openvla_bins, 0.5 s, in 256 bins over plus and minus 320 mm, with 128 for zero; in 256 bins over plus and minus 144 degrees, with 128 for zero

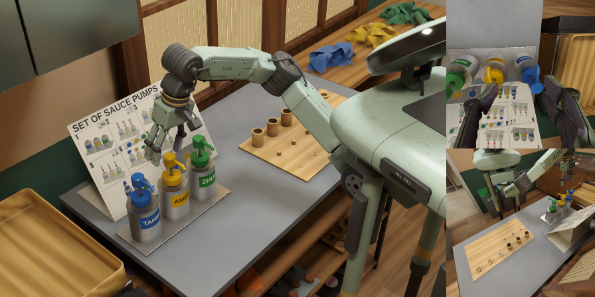R -142 6 1267, -22 79 58, -67 31 -67, 70. Base. Camera 1042, -3 -80 -60

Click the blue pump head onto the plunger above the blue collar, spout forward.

done
